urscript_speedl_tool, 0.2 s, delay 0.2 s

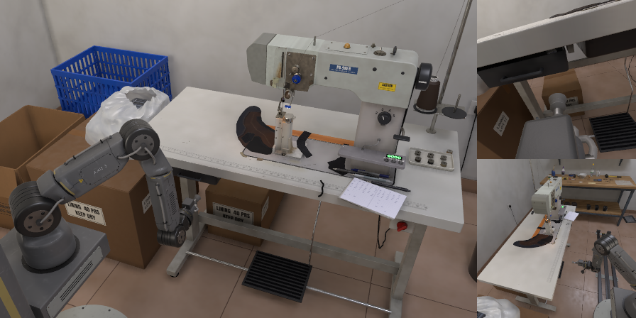R -152 993 1158, 36 0 93, 93 0 -36, 40. Base. Camera 1007, 0 58 81, 100 1 0

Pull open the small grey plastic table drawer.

speedl(in_tool([0.004, -0.006, 0.073, 0.00, 0.00, 0.00]), a=5)
rq_move(0)
set_base([0.000, 0.000, 0.00])
